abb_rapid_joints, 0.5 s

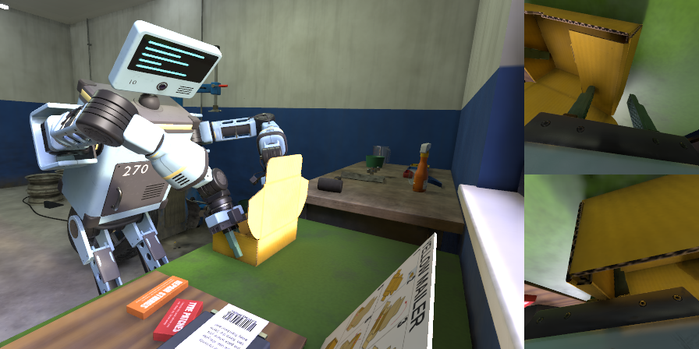R joints 133 12 -126 99 -119 57 -77, 580 -55 25, 53 -1 -85, 2 100 0, 10. L joints 136 44 -121 107 -96 40 -119, 574 170 82, 37 -33 -87, 14 94 -30, 59. Torso joints 379. Base. Camera 1008 -646 375, -52 83 -18, 84 54 5
T_ROB_R: MoveAbsJ [132.7,12.2,-126.3,99.1,-118.8,56.6,-77.4], vmax, fine, tool0;
T_ROB_R: g_MoveTo 9.6;
T_ROB_L: MoveAbsJ [136.0,44.4,-121.0,106.5,-95.6,40.5,-119.5], vmax, fine, tool0;
T_ROB_L: g_MoveTo 58.8;
Set_torso [379.1];
Set_base [0.0,0.0,0.0];

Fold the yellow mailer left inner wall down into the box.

T_ROB_R: MoveAbsJ [131.9,11.5,-126.7,99.0,-121.0,56.7,-75.5], vmax, fine, tool0;
T_ROB_R: g_MoveTo 8.2;
T_ROB_L: MoveAbsJ [135.7,32.3,-125.5,109.3,-122.4,55.4,-88.6], vmax, fine, tool0;
T_ROB_L: g_MoveTo 54.6;
Set_base [-0.1,0.2,0.0];
